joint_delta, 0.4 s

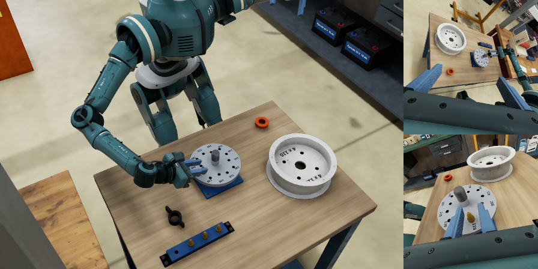R joints 32 62 -30 82 -50 76 -80, 478 -299 129, 16 89 -43, 98 -19 -3, 28. L joints 54 76 3 128 -60 85 38, 326 237 428, 49 -64 -59, -49 -76 43, 110. Torso joints 370. Base. Camera 1050 -805 1137, -50 44 -75, 66 75 0

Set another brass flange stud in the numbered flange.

R527541486514441405650500 L500500499500500500500500
